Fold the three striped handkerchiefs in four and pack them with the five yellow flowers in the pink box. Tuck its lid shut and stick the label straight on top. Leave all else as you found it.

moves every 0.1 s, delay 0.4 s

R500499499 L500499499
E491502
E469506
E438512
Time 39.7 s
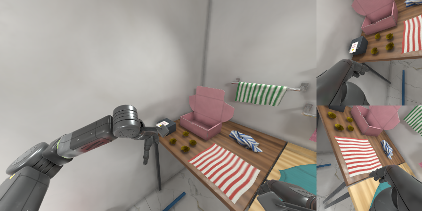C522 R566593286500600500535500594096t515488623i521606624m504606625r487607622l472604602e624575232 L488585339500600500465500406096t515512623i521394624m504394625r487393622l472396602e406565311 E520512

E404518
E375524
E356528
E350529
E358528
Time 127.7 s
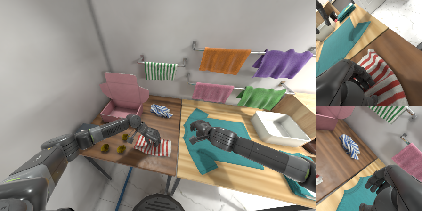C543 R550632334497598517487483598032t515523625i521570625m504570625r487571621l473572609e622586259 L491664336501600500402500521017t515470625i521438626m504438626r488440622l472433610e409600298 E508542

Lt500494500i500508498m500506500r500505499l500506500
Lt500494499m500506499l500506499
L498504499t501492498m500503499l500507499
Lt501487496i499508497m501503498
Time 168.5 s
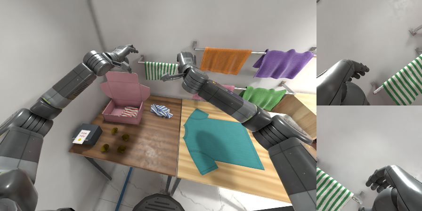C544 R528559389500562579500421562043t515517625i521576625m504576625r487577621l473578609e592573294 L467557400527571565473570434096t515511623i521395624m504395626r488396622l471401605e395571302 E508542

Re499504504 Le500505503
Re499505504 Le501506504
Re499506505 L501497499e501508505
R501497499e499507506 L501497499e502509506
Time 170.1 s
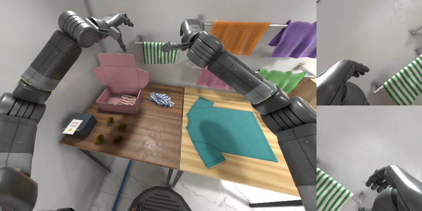C547 R527536381500562579500421562043t515517625i521576625m504576625r487577621l473578609e591560294 L465534393527571565473570434096t515512623i521395625m504394625r487393621l472395602e396560302 E508542

Re497510511 Le505514512
R501500498e497509509 L501499498e504512510
Re497507507 Le504509508
Re498505505 L501498498e502506505
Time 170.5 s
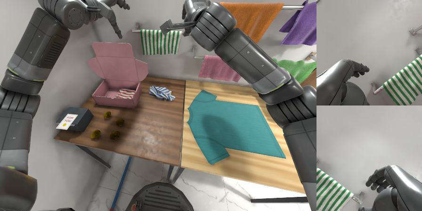C549 R526525376500562579499421562043t515517625i521576625m504576625r487577621l473578609e589554293 L464524388527571565473570434096t515512623i521395625m504394625r487393621l472395602e396554301 E508542

R501500498 Le502506504
L501501499
R501500500 L501500500
hold
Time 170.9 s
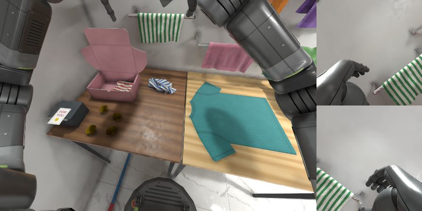C552 R525516371500562579500421562043t515517625i521576625m504576625r487577621l473578609e588548291 L464514383527571565473570434096t515512623i521395625m504394625r487393621l472395602e397549300 E508542

R501500499
hold
hold
R501502503499501500500t500504500i500498500m500498500r500498500l500498500 L502502503t500498501i500503501m500502500r500503500l500502501
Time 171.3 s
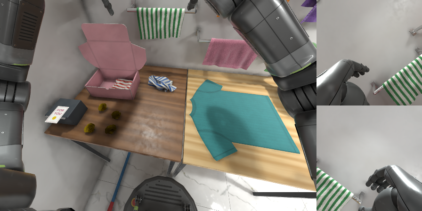C552 R525513370500562579499421562043t515517625i521576625m504576625r487577621l473578609e587546291 L463512381527571565473571434096t515512623i521395625m504394625r487393621l472395602e397548299 E508542

R501504507t500507500i500495500m500495500r500495500l500495500 L504504507t500493501i500508501m500508500r500508500l500506503
R501506513498502500500i500495500m500495500 L506508513500499500500t500488501i500512500m500512500r500512500l500508504
R501508517497502501500i500495500m500495500r500496500l500495500 L508509517t500487501m500512500r500512500
R502508521497502501500t500504500i500498500m500499500r500497500 L509510520501498500500i500504498m500512500r500512500l500504502
R501509522497502501500t500501500i500498500m500498500r500499500 L509510522501498500500i500506499m500512500r500512500l501507503
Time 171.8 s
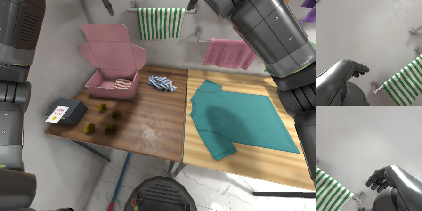C552 R525514370500562579500421562042t515518625i521576625m504576625r487576621l473578609e587546291 L463512382527571565473571435096t515512623i521396625m504394625r487394621l472396602e397548300 E508542

R501508523497503500500r500499500 L509510522t499497498i500511500m500512500r500512500l501511503
R500507522497503500500 L509509522500499500500t499492499i500513500m500512500r500512500l501515502
R500506523498502500500 L509508522500498500500t500490500i500513500m500512500r500512500l500513500
R501506523498502500500 L510507522t500489500i500512500m500511500r500510500l500510500
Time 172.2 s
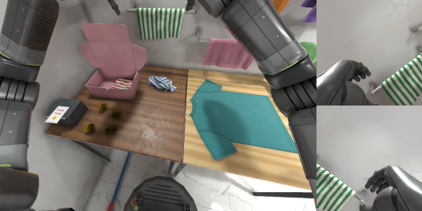C552 R525517377502565576502424565030t515525625i521570625m504570625r487571621l473572609e584547292 L466516389526571566474571434073t516497626i521409625m504409625r487409621l472404606e401550302 E508542

R502506524498502500500 L511506522501498500500t500489500i500505500m500505500r500505500l500504500
R500504523497502501500 L510505522t500490500i500504500m500503500r500503500l500505500
R500504523498502501500 L510505522t500499500m500502500l500504500
R500504523 L510504522501499500500t500496499i500506499m500503499
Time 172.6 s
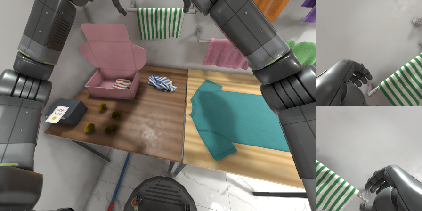C552 R525520386504568573504427568028t515525625i521569625m504569625r487570621l473571609e578546294 L469520398525571566475570434051t515490624i521423625m504424625r487424622l473420609e407551305 E508542

R500504524500501500500 L511503521t500496500i500501500m500501500
R500503522 L510502520t500495500i500501500
R501501517 L508501516t500499500i500498500m500499500
R501501512 L506501511t500499500i500499500m500499500
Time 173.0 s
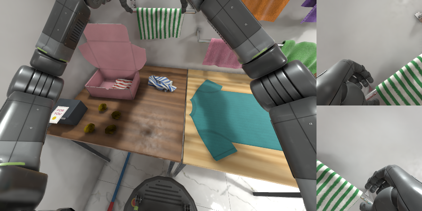C552 R525523396506571570506430571028t515525625i521569625m504569625r487570621l473571609e571544296 L473523407524571567476571433033t515479625i521430625m504431625r487430622l473427609e414550308 E508542

R501499506 L504499505
R501499501
hold
hold
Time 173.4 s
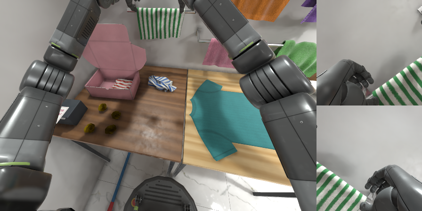C552 R525525405507571570507430571028t515525625i521569625m504569625r487570621l473571609e564542296 L476525416523570567477571433028t515475624i521432625m504432625r487431621l473428609e422548311 E508542

Lt500501500
hold
hold
R501500500 L502500499
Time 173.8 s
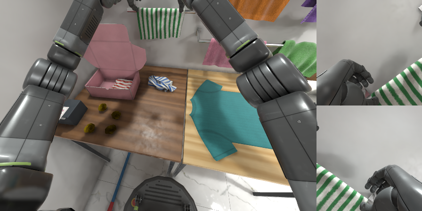C552 R525525407507571570507430571028t515525625i521569625m504569625r487570621l473571609e562541297 L477525418523570567477571434028t515475624i521431625m504431625r487431621l473428609e424548311 E508542

R501502502 L502502500
R500504504 L503504501499500500500
R500506506 L503506502
R501507507501499500500e496498501 L503506502
R502506506e498497501 L502506502
R502505504e498496500 L502505501e501501502
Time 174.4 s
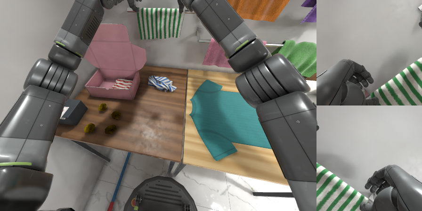C552 R525526408506571570507430571028t515525625i521569625m504569625r487570621l473571609e561541297 L477526418523570567477571434029t515476624i521431625m504431625r487431621l473428609e424548312 E508542

R501503503500500500500e496496500 L503502500e501499500
hold
L501499498
L501499498
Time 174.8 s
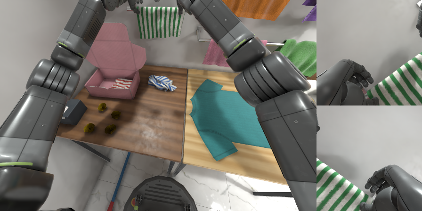C552 R525528411506571571506429570028t515525625i521569625m504569625r487570621l473571609e560540296 L478528419523571567477570433029t515476624i521431625m504431625r487431621l473428609e425548311 E508542

hold
hold
hold
hold
R501498499
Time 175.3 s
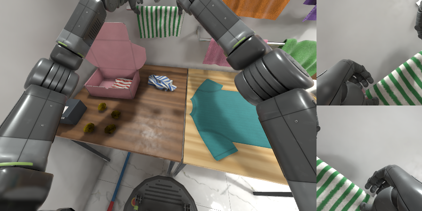C553 R525529412506571570506429570028t515525625i521569625m504569625r487570621l473571609e560539296 L478528419523571567477571433029t515476624i521431625m504431625r487431621l473428609e425548311 E508542

hold
R502498499
R501498499
hold
R501498499
hold
R501498499
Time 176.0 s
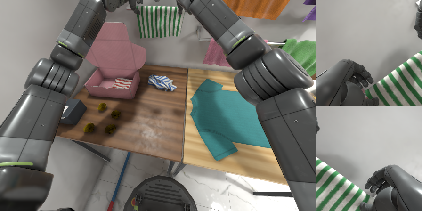C553 R525528412506571570506429570028t515525625i521569625m504569625r487570621l473571609e559539296 L478528419523571567477571433029t515476624i521431625m504431625r487431621l473428609e425548311 E508542

R501498499
hold
hold
hold
R501500499
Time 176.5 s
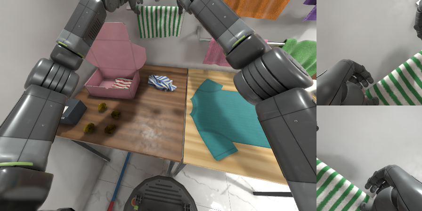C553 R525528412506571570506429571028t515525625i521569625m504569625r487570621l473571609e559538296 L478528419523571567477571433029t515476624i521431625m504431625r487431621l473428609e425548311 E508542

R502500500
R502501500
R502501500
R502501500
R502501501
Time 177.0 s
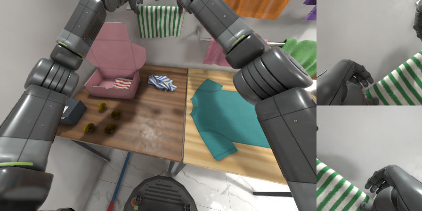C553 R525528413506571570506429570028t515525625i521569625m504569625r487570621l473571609e558538296 L478528419523571567477571433029t515476624i521431625m504431625r487431621l473428609e425548311 E508542

hold
hold
R501498499
hold
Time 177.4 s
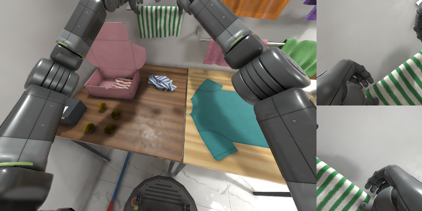C553 R526529414506571570506429571028t515525625i521569625m504569625r487570621l473571609e557538296 L478528419523571567477571433029t515476624i521431625m504431625r487431621l473428609e425548311 E508542

hold
hold
hold
hold
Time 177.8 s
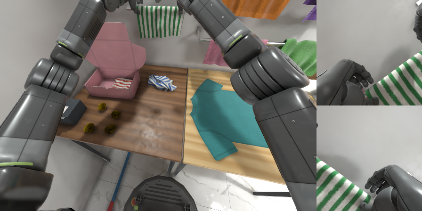C553 R526529414506571570506429570028t515525625i521569625m504569625r487570621l473571609e557538296 L478528419523571567477571433029t515476624i521431625m504431625r487431621l473428609e425548311 E508542

R501500497t500503500i500497500m500497500r500498500l500497500
Rt500505500i500495500m500495500r500496500l500495500
R501501497t500505500i500495500m500495500l500495500e501498500
R501501497t500505500i500495500m500495500r500496500l500495500e501497500
R501500497t500505500i500495500m500495500r500496500l500495500e502496499
R501500497t500505500i500495500m500495500r500496500l500495500e501497499
Rt500506500i500494500m500495500r500496500l500495500e500498499
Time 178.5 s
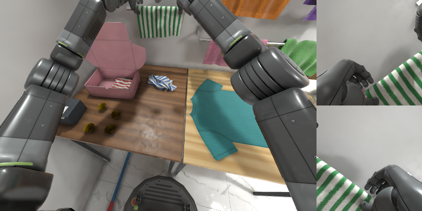C553 R526529414506571570506429570022t515528625i521565625m504565625r487567621l473568609e557538296 L478528419523571567477571433029t515476624i521431625m504431625r487431621l473428609e425548311 E508542

R501501498t500507499i500493499m500494499r500496500l500495500
Rt500503499i500495499m500493499r500496500l500495500
Rt500506498i500494498m500497498r500495500l500494500
Rt501511497i499492498m501496498r500492500
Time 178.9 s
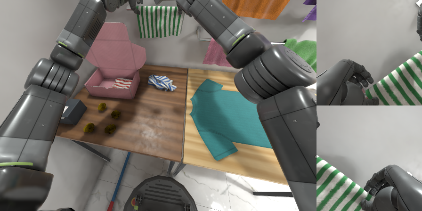C553 R525530414506571571506429570015t515531625i521562626m504561626r487562621l473562609e558537296 L478528419523571567477571433029t515476624i521431625m504431625r487431621l473428609e425548312 E508542

Rt501513497i499491498m501495498
Rr501497499
Rr501495498
Ri500491497m500495498
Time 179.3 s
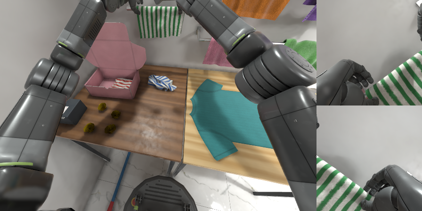C553 R525530414506570571506429570015t515531625i522561627m503560627r487558622l472555609e559537296 L478529419523571567477571433029t515476624i521431625m504431625r487431621l473428609e425548312 E508542

Rr501496499
hold
Rt500513497
hold
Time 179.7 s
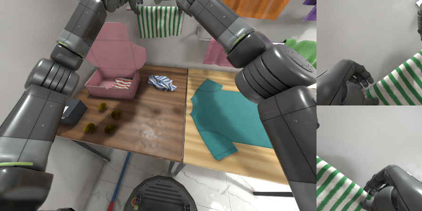C552 R525530414506570571506429570013t515532625i521561627m504560627r487557623l473553609e559537296 L478529419523571567477571433029t515476624i521431625m504431625r487431621l473428609e425548312 E508542

hold
hold
hold
Rl500499500 L501500501
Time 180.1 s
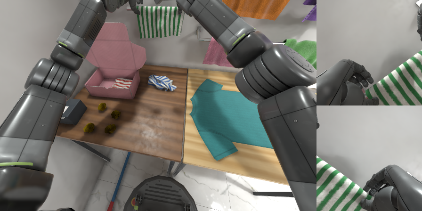C552 R525530414506570571506429570013t515532626i522561627m504560627r487558623l473553609e559537296 L478528419523571567477571433029t515476624i521431625m504431625r487431621l473428609e425548312 E508542

L501501502
Rr500496498 L502500502
hold
hold
hold
